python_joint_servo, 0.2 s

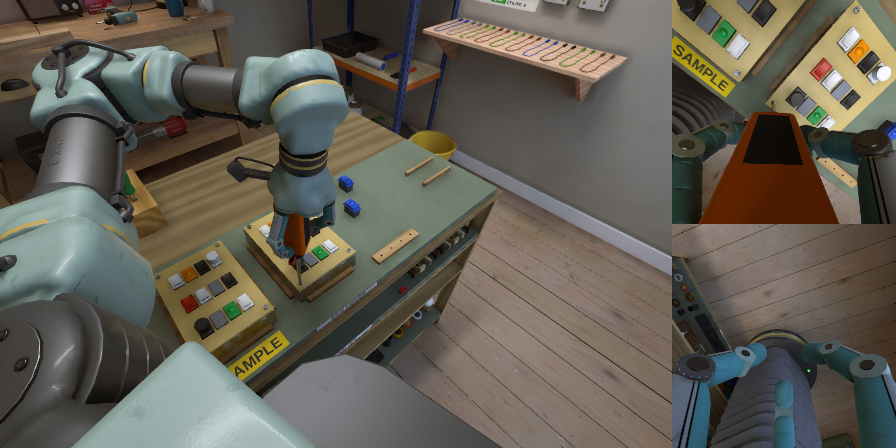R joints 99 62 -99 111 -120 106 -12, 445 -334 147, 0 0 -100, -89 -46 0, 38, tips 0 -27 146, 23 14 146, -23 13 147. L joints 101 62 -90 136 -126 126 88, 341 300 196, 0 14 -99, 53 84 12, 32, tips 0 19 141, 27 -26 145, -11 12 136. Torso joints 320. Base. Head 36 46. Camera 89 47 582, 56 41 -72, 58 -81 0
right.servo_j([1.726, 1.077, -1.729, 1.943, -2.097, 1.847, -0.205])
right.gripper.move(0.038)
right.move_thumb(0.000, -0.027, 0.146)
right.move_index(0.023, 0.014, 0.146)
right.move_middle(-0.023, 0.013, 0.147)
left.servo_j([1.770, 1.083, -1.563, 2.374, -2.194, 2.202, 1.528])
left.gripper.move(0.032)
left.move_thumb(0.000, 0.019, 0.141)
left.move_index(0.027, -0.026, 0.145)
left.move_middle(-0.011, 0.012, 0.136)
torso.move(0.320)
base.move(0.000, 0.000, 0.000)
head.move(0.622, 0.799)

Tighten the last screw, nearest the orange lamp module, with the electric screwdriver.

right.servo_j([1.726, 1.080, -1.728, 1.947, -2.098, 1.847, -0.204])
right.move_index(0.024, 0.014, 0.146)
right.move_middle(-0.023, 0.013, 0.146)
left.servo_j([1.762, 1.094, -1.534, 2.366, -2.199, 2.214, 1.630])
left.gripper.move(0.017)
left.move_thumb(0.000, 0.008, 0.136)
left.move_index(-0.007, 0.004, 0.125)
left.move_middle(0.006, 0.004, 0.129)
head.move(0.621, 0.799)
